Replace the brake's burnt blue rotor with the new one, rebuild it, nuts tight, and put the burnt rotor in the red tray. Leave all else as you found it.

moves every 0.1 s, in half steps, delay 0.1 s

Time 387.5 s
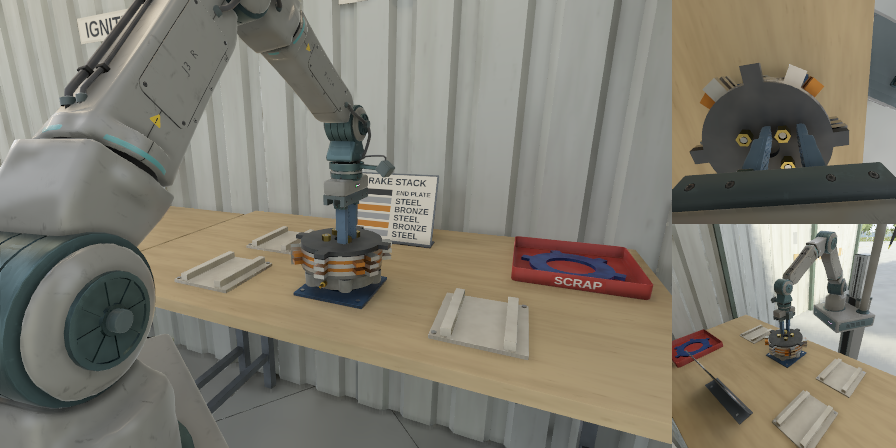C515 R504564443500600500474500404030e469463374

R500500500500378500500
R501498498500380500500
R500500500500380500500
R500500500500380500500
R500500500500378500500
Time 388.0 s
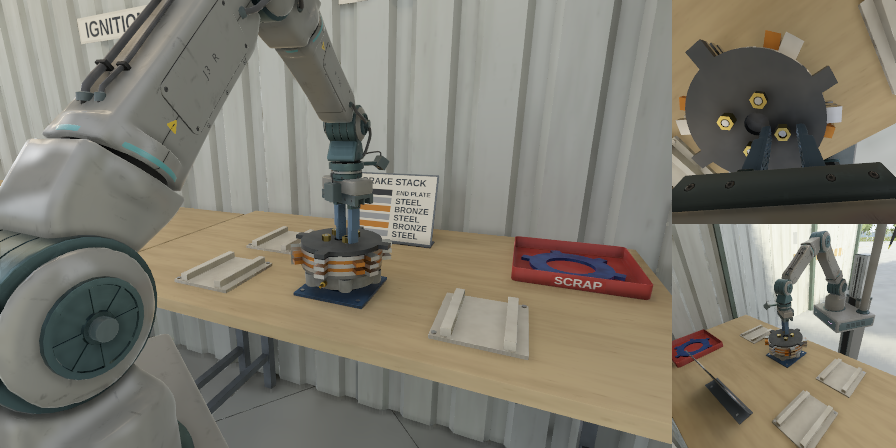C515 R504564443500600500576500435030e477463371

R500500500500378500500
R500500500500380500500
R500500500500380500500
R500500500501380498500e537508484
R500500500501380498500
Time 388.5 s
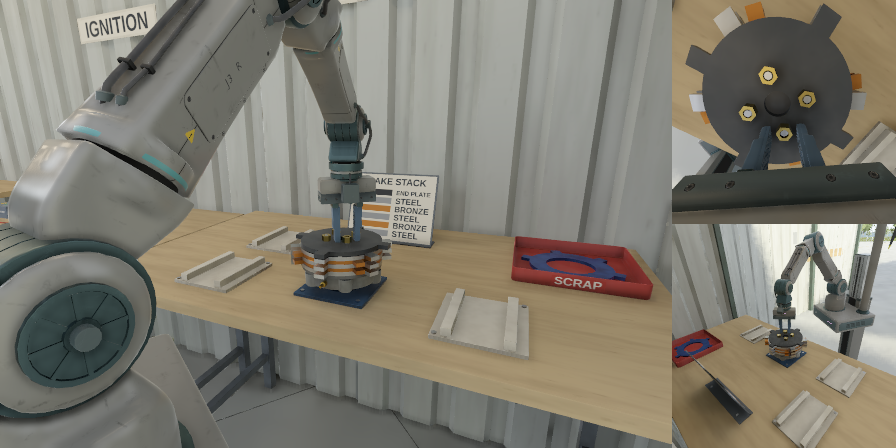C515 R504565443500600500591500540030e486465367

R500500500500380500500
R500500500500378500500
R500500500500378500500
R498500499500380500500
R500500500500380500500
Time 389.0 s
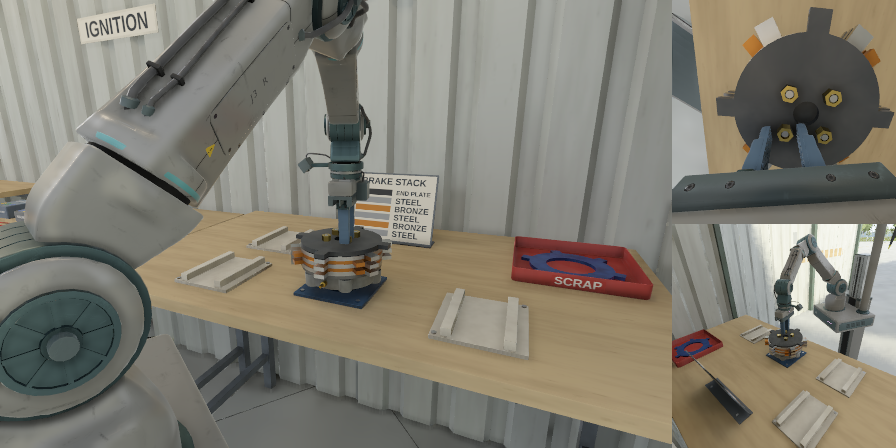C515 R504565443500600500514500599030e493467364

R500500500500380500500
R500500500500382500500
R500500500500398500500
R500500500500420500470
R500500500500454500500
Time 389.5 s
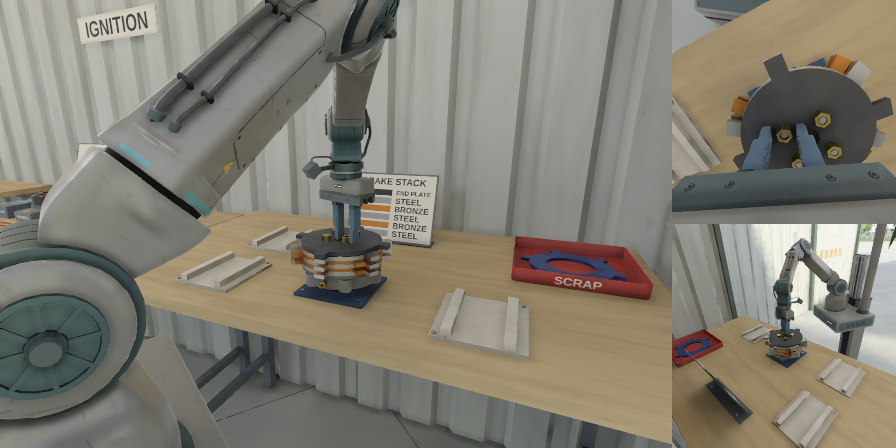C515 R504565443500600500419500558018e503473361

R500500500500484500500
hold
R500500500500508500500
R500500500500550500500
R500500500500596500500
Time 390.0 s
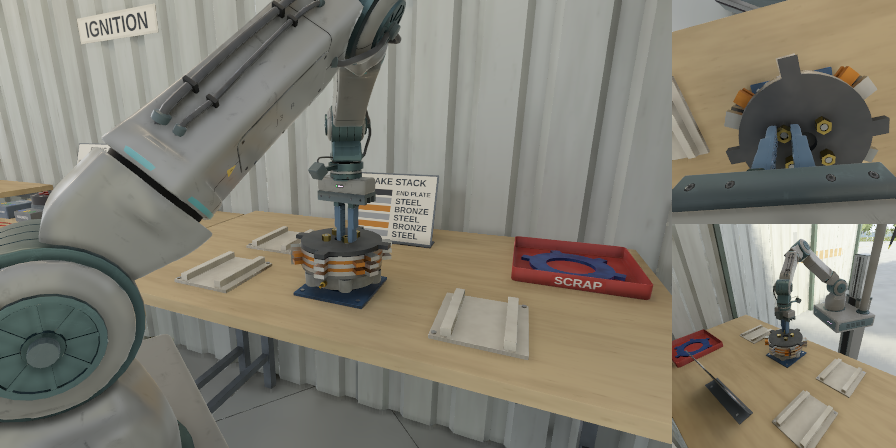C515 R504565443500600500423500564016e502473362

R501500498500616500500
R501500498500620500500
R501500498500622500500
R501500498500622500500
R502500497500620500500
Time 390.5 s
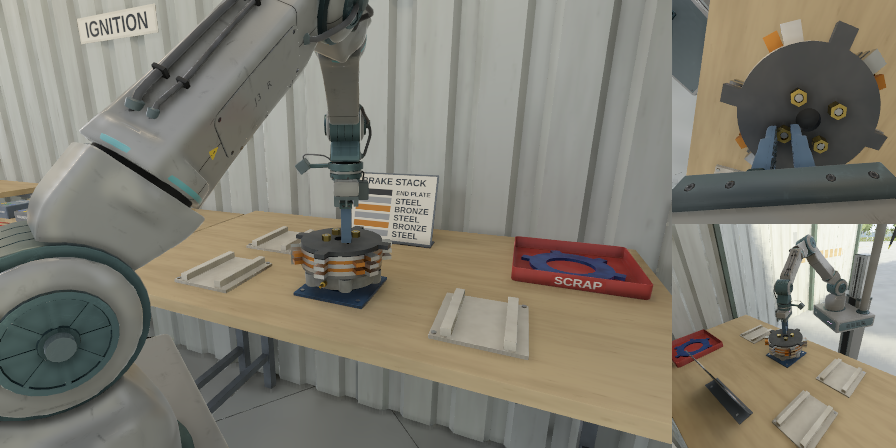C515 R504565443500600500523500597016e493467365

R502500497500620500500
R502500497499622502500
R501500496499622502500
R501500496497620501500
R501500496497620501500
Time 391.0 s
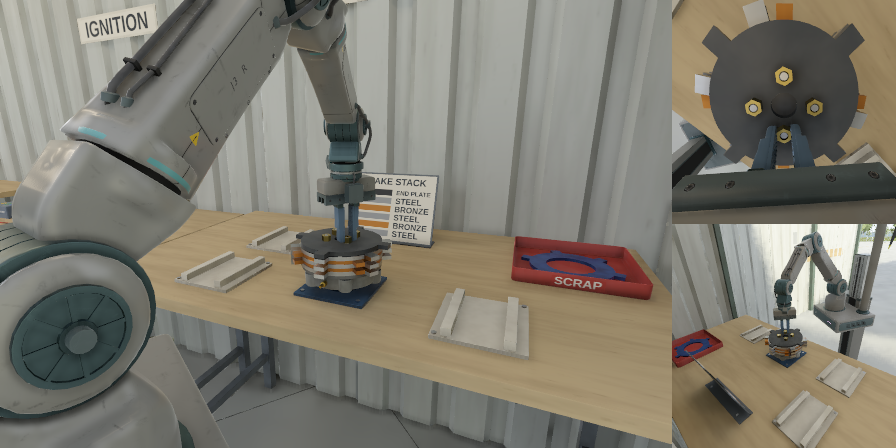C515 R504565443500600501598500521016e484464368

R501500496499620502500
R502500494499622502500
R500500493499622502500
R499500494499620502500
R499500494499620502500
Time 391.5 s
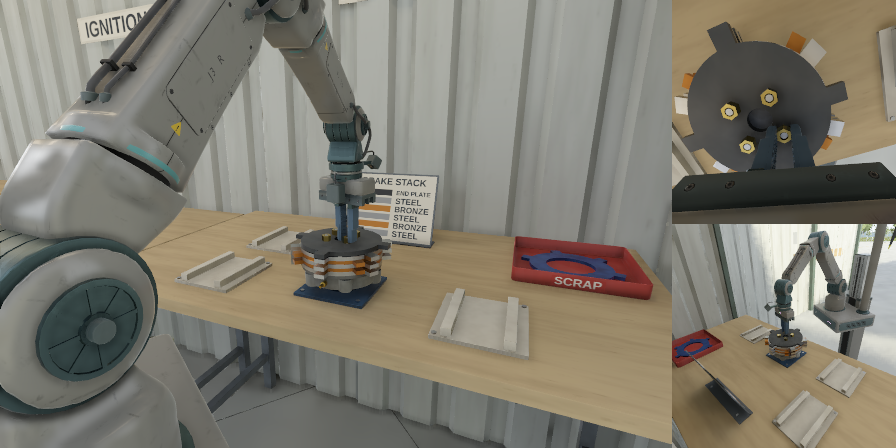C515 R504565443500600501570500428016e477463370

R499500494499622502500
R499500494499622502500
R499500494499620502500
R501500496499620502500
R501500496499612502500
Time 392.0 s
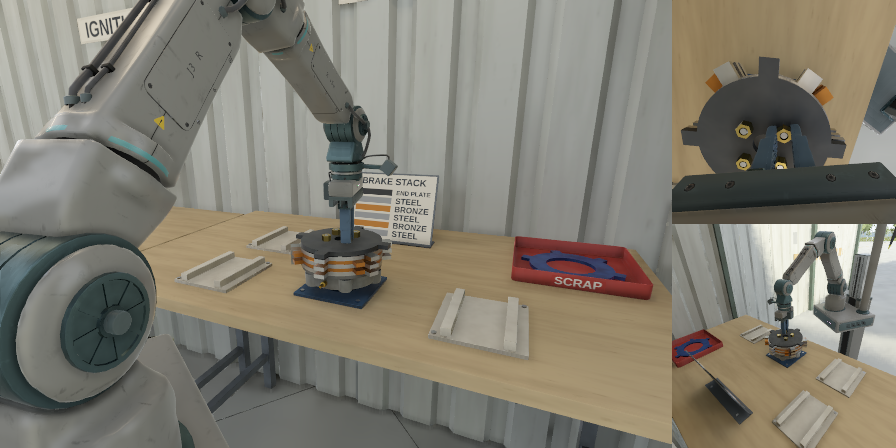C515 R505565443500600500455500411016e467464375

R501500496499572502500
hold
R501500496500504500500
hold
hold
R501500496500498500514
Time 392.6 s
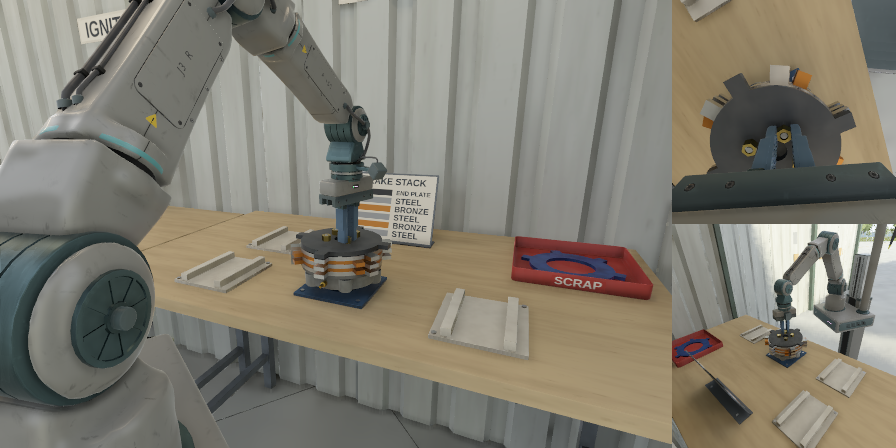C515 R505565443500600500429500430016e465464376

hold
hold
hold
R499500502498492499500
R500500500498450499500
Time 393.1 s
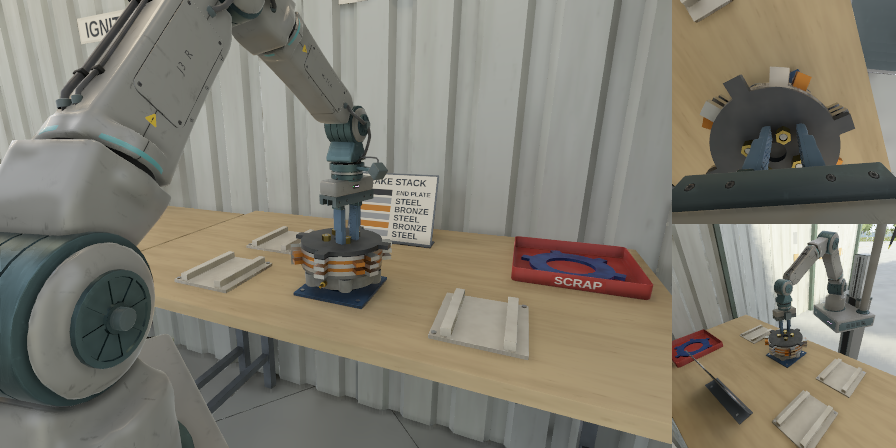C515 R505565443500600500431500428030e465464376

R500500500500404500500
R500500500500384500500
R500500500500380500500
R499500502500378500500
R500498500500378500500
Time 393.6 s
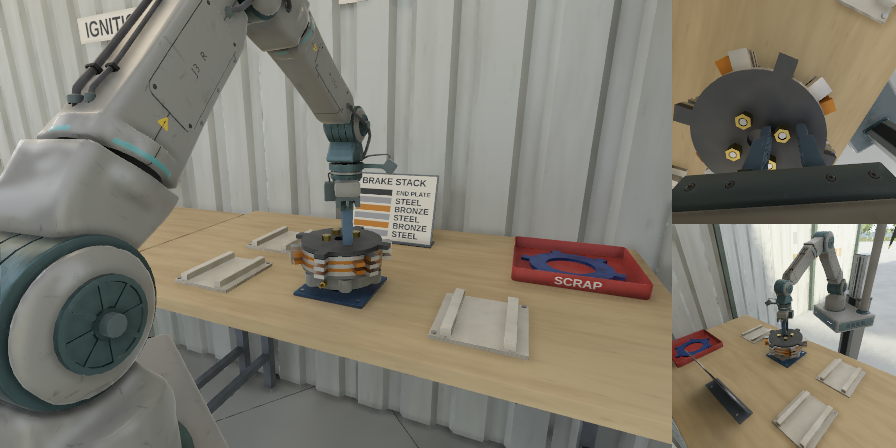C515 R504565443500600500525500403030e473463373

R500498500500380500500
R500500500500380500500
R500502500500380500500
R500500500500380500500
R498500499500380500500
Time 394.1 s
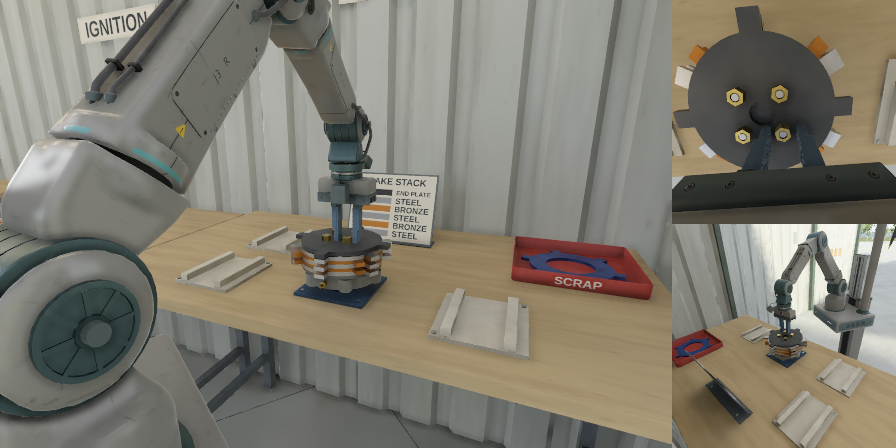C515 R504565443500600500598500480030e481464369

R500500500500378500500
R500500500501378498500
R500500500501380498500e537510484
R498500499500380500500
R500500500500380500500
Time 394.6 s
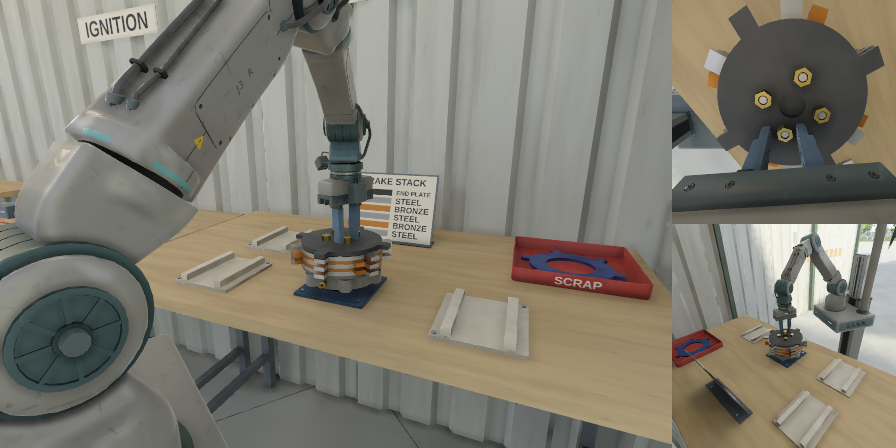C515 R504565443500600500560500580030e490466365

R500500500500380500500
R500500500500384500500
R500500500500414500500
R500500500500448500500
R500500500500476500500
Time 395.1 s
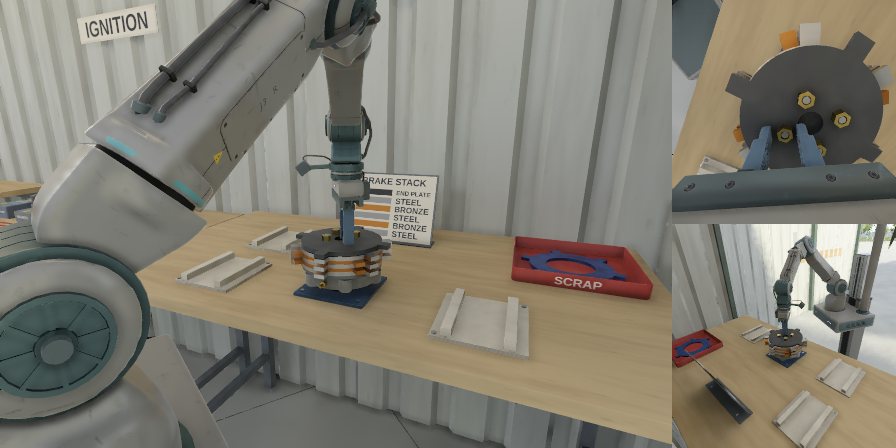C515 R504565443500600500477500597030e497470363

R500500500500492500470
hold
hold
hold
R499498497500510500500
R499500497500550500500
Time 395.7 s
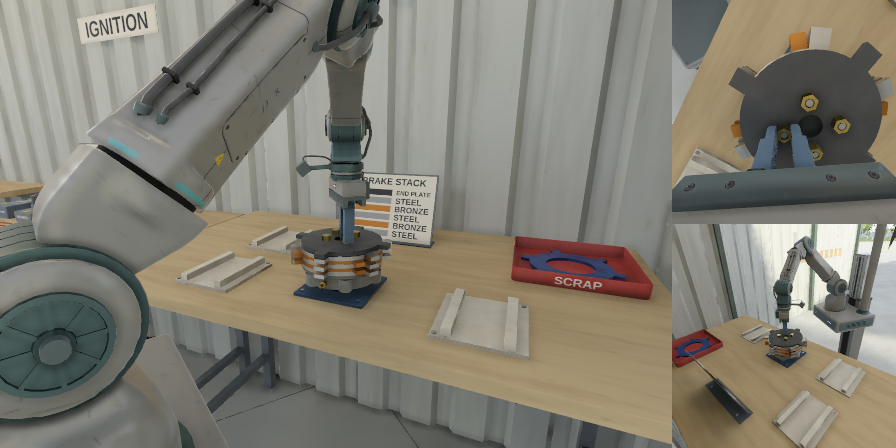C515 R504565443500600500474500597016e497470363

R499500497500596500500
R499500497500618500500
R499500497500622500500
R499500497500622500500
R499500497499624502500
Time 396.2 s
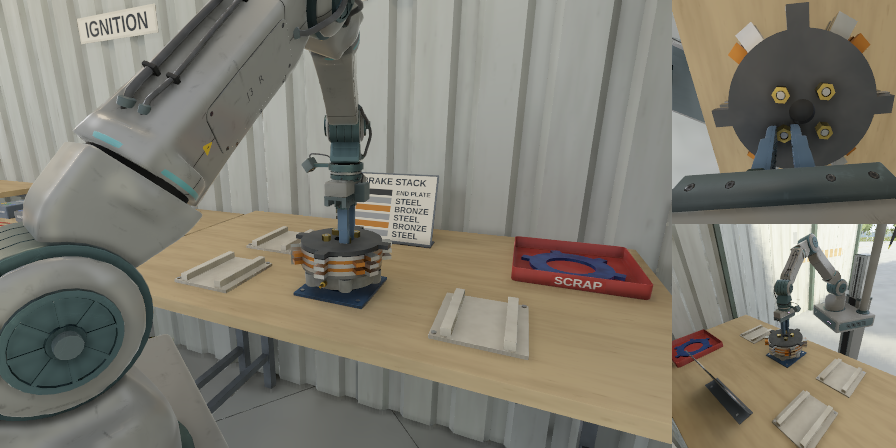C515 R504565443500600500560500580016e489466366

R501498496499624502500
R501498496499622502500
R501498496499622502500
R501498496499624502500
R501498496499624502500
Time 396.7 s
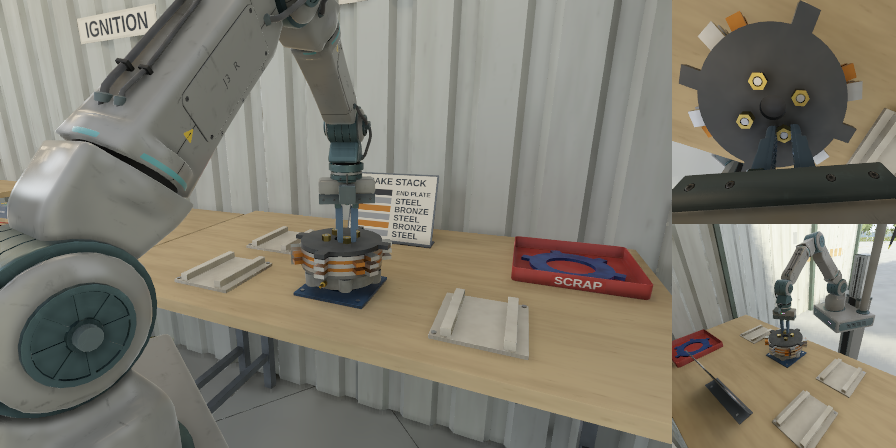C515 R504565443500600500598500480016e480464369

R501498496499622502500
R501498496499622502500
R501498496499624502500
R501498496499624502500
R501498496499624502500
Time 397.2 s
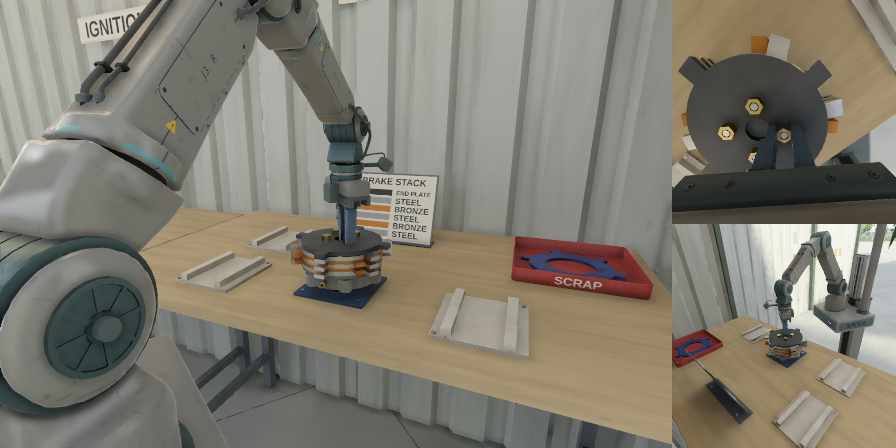C515 R504565443500600500524500403016e472463373

R501498496499624502500
R501498496499622502500
R501498496499622502500
R501498496497620501500
R501498496497598501500
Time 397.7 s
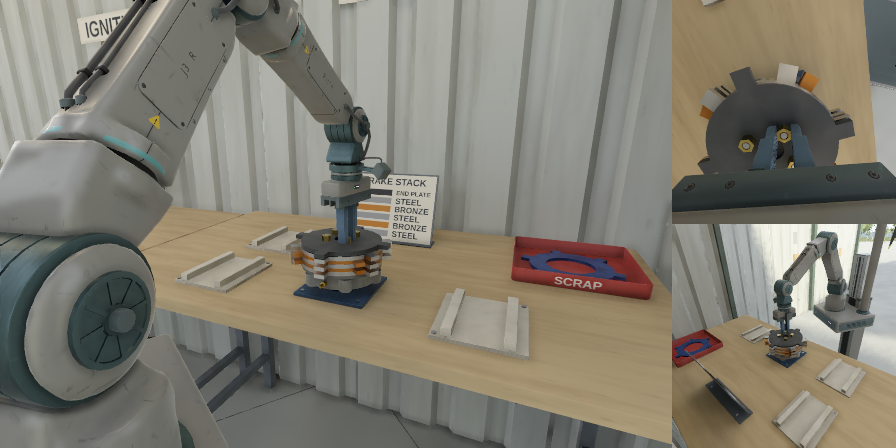C515 R504565443500600501431500428016e465464376

R503498495500572500500
R502498497500540500500
hold
R502498497500506500500
hold
